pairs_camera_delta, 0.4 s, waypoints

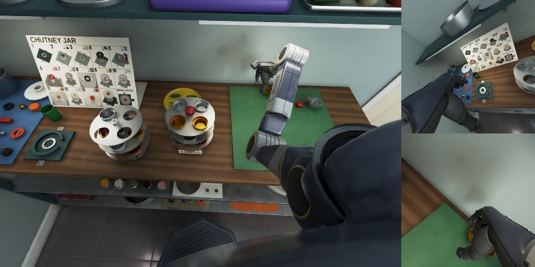R 261 -218 789, 0 54 84, -9 -84 54, 43, tips 15 7 125, 15 86 125, 6 44 74, -10 40 66, -22 40 59. L -511 -33 331, 0 54 84, 38 78 -50, 96, tips 15 12 123, 21 -106 124, 4 -106 125, -13 -107 122, -28 -104 102. Base. Head -22 57. Camera 655, 0 -54 -84

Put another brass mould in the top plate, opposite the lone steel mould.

R: position x=+69 y=-18 z=+60 rotation rx=+0.3 ry=+5.5 rz=+8.7 grip=-1 thumb thumb_x=+0 thumb_y=+0 thumb_z=+0 index index_x=+0 index_y=+0 index_z=+0 middle middle_x=+0 middle_y=+0 middle_z=+0 ring ring_x=+0 ring_y=+0 ring_z=+0 little little_x=+0 little_y=+0 little_z=+0 | L: position x=+0 y=+0 z=+0 | base forward=+0 left=+0 turn_left=+0.0
